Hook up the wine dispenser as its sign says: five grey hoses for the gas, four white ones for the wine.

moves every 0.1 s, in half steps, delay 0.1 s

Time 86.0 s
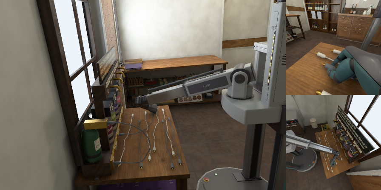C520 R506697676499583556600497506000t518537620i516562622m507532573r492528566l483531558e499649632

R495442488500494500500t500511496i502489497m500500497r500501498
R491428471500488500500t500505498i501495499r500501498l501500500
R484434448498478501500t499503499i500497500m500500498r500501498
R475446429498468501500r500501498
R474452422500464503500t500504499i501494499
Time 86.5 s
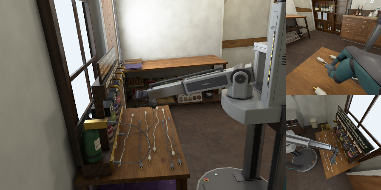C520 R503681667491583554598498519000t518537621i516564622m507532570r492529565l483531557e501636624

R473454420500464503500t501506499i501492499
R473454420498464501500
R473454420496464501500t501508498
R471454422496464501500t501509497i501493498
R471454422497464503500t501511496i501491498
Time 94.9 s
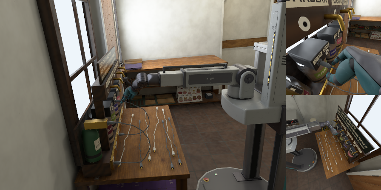C520 R455626572439578487490509599010t515527622i515568623m506536586r491531577l482532569e516587552

Rt500505500
Rt500504500i500501500
hold
Rt500504500
Rt500504500
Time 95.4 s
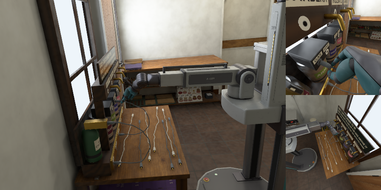C520 R455626572439578487490509599002t515533622i516564622m507536587r491531578l481533570e516587552

Rt500504500i500501500
Rt500504500i499506501
Rt500504500
Rt500504500
Rt500504500
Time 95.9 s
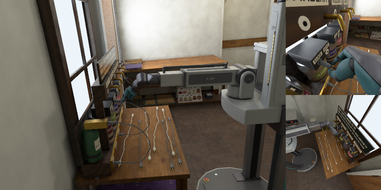C520 R455626572439578487490509599000t515539622i515570623m507536587r491531578l481533570e516587552

Rt500504500
Rt500505500
Rt500504498i501491499m500499498r500500498l501500500
Rt500502499i501495500m500499499r499500500l501500501
Rt500504499i501493499r499500500
Rt499503500r500500501
hold
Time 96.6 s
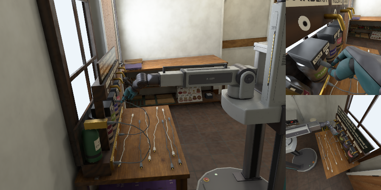C520 R455626572439578487490509599000t516540623i516564622m506537587r491531578l482532570e516587552

Ri500501500r500500499
Rr500500499
hold
Ri500502501
Ri499503501
Rt500507497i500501500m500499498r500499498l501500499
Rt500504499i500501500m500499500r500500499l501500500
Ri500497500
Ri500499500l500500501
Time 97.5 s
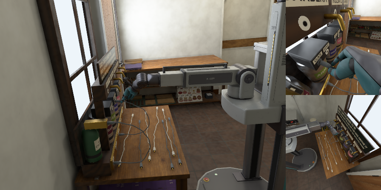C520 R455626572439578487490509599000t516541623i516566623m506537587r491531578l482532570e516587552

hold
Ri500497500
Ri500495499
hold
Ri500496499
Rt500505498i500499500m500499499
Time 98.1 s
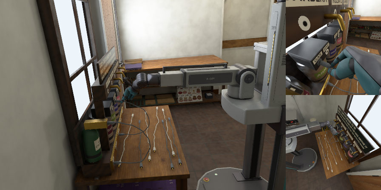C520 R455626572439578487490509599000t516540623i516561622m506537587r491532578l482532570e516587552

Rt500507497i500498500m500498496r500499496l501500498
Rl501499497
Rt501515494i502489497m500498496r500499496l502499496
Rt501516493i502487496m500498496r500499496l502499496
Rm500498496r500499496l502500496
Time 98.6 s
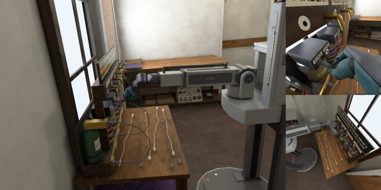C520 R455626572439578487490509599000t516542622i516559622m506537585r491531575l482531567e516587552

Ri502489497m500498496r500499496l501500496
Rm500498496r500499496l501500496
Rm501498496r500499496l501500496
Rm501499496r500499496l501500496
R494498502t501515494i502488497m501499496r500499496
R491496502m500499496r500500496l500500498
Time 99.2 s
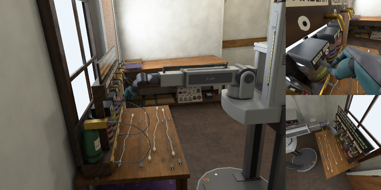C520 R455626572439578487490509599000t516543622i517558622m506536581r492529569l484531559e516587552

R486496502t501517493i502487496m500499496r500500496
R479500500t502520491i503484494m500499496
R475502498t503523489i504481493m500499496r500500497
R472502498t504525487i504477491m500499496
R475502498t504527486i502473489
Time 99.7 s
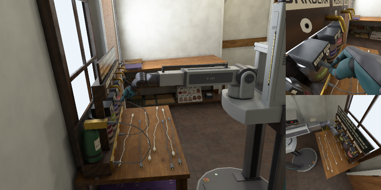C520 R453626572439578487491509599000t514544622i519560622m506536579r492529565l483531557e514587552

Rt507529484i499470487m501499496
Rt509529484
R486504496
hold
Rm500499498
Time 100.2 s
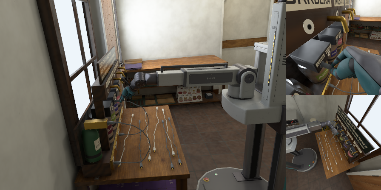C520 R452625572439578488491509599000t509545621i516560622m506537577r492529565l483531557e512587552

R489504496t510523488i505475490m500499499r500501500l500500502
R492504499t508505496i502490497m500498503r499501505l500500505
R496504501500500500500t506485501i499506501m500499508r499501506l500501511
R498504504t506480501i499511501m500499506r499502511l500501508
R500502503t506479501i499513501
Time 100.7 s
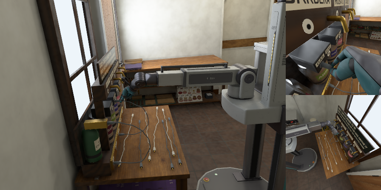C520 R452626572439578488491509599000t510541621i516560622m506536579r492529569l483531561e513587552

R503500503t502488501i499508501m500500504r500501504l500501502
R504500502t500496500i500502500r500501502l500501505
R506500500t499501500m500500502
R506500500m500500501
hold
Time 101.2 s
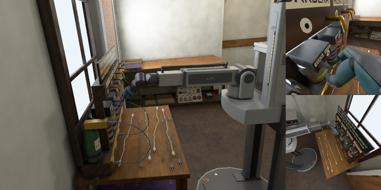C520 R453626573439578488491509599015t515523622i515571623m506536586r491532578l482532569e514587553

hold
hold
hold
R517490504
R536478505
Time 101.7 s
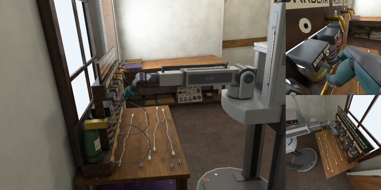C520 R453626573439578488491509599014t515524622i515570623m506536587r491532578l482532570e514587553

R554468501500496500500
R559462494500490500500
R541464480501478502500
R519472467504470502500
R505478461505466503500
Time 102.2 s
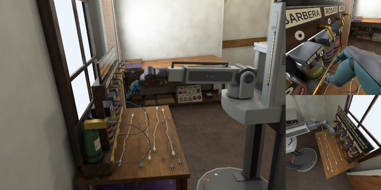C520 R466617571439578483482508598014t515524622i515570623m506536587r491532578l482532570e529580554

R500484460504464505500
R501496462501464504500
R504508462501464504500
R507522462501464504500
R509534465501464504500
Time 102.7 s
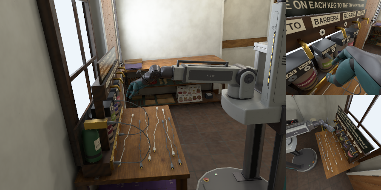C520 R468614559445576466450503587014t515524622i515570623m506536587r491532578l482532570e536580554

R509544468500464503500
R508554467498464504500
R505564466498464504500
R506572468500464503500
R511580470497464503500
